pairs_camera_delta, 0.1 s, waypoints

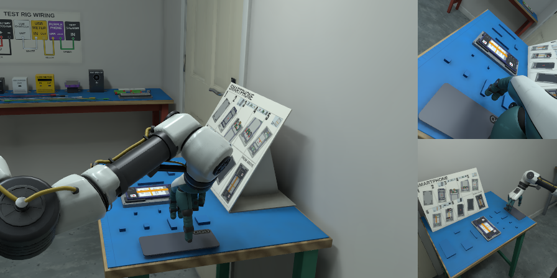R -56 181 896, -4 95 30, -30 -30 91, 84, tips 15 -3 125, 24 96 125, 6 96 125, -10 40 66, -22 40 60. Base. Camera 480, 4 -96 -28

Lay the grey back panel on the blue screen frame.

position x=-6 y=+20 z=+3 rotation rx=-0.2 ry=+0.2 rz=+0.1 grip=+1 thumb thumb_x=+0 thumb_y=-1 thumb_z=+0 index index_x=+0 index_y=+0 index_z=+0 middle middle_x=+1 middle_y=+0 middle_z=+0 ring ring_x=+0 ring_y=+0 ring_z=+1 little little_x=+0 little_y=+0 little_z=+0 | base forward=+0 left=+0 turn_left=+0.0
